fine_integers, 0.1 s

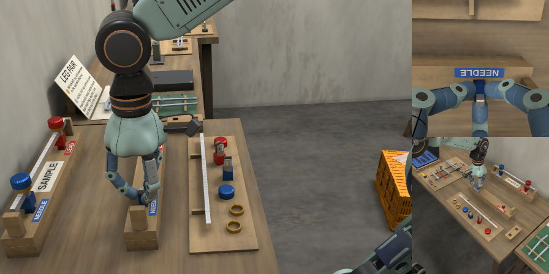R 596 -47 70, 2 2 -100, 66 75 3, 12, tips 0 -14 146, 12 7 145, -12 6 145. Camera 617 491 477, -21 -84 -50, -97 26 -3
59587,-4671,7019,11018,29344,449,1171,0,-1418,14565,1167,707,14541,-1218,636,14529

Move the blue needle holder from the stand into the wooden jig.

59589,-4667,6276,11019,29338,453,0,0,-1196,14420,894,464,14372,-971,479,14414
